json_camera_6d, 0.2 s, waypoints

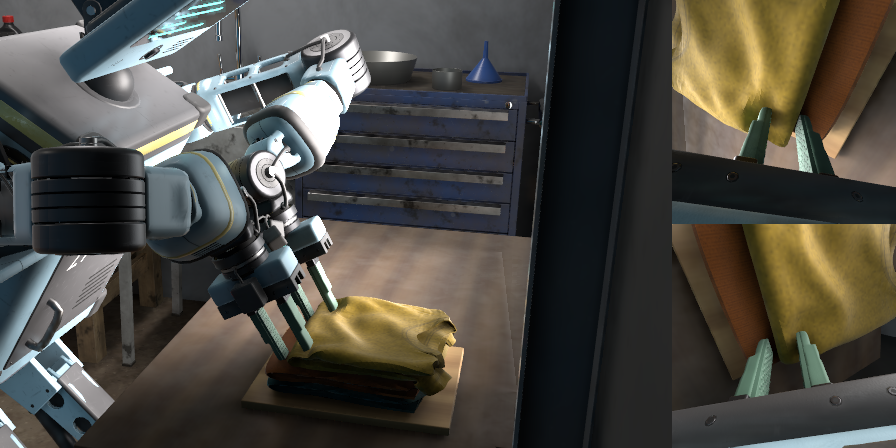R -57 158 1077, 46 85 24, 87 -37 -33, 27. L -24 120 1193, 44 88 18, -88 38 30, 27. Base. Camera 575, 1 -95 -32
{"right": {"position": [-0.057, 0.158, 1.077], "rotation": [0.195, -0.361, 0.912, 0.866, -0.373, -0.332], "gripper": 0.027}, "left": {"position": [-0.024, 0.120, 1.193], "rotation": [-0.192, 0.285, -0.939, -0.875, 0.383, 0.295], "gripper": 0.027}, "base": [0.000, 0.000, 0.000]}

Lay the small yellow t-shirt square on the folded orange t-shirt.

{"right": {"position": [-0.056, 0.158, 1.077], "rotation": [0.199, -0.352, 0.915, 0.866, -0.374, -0.332], "gripper": 0.024}, "left": {"position": [-0.023, 0.121, 1.192], "rotation": [-0.192, 0.278, -0.941, -0.874, 0.388, 0.293], "gripper": 0.023}, "base": [0.000, 0.000, 0.000]}
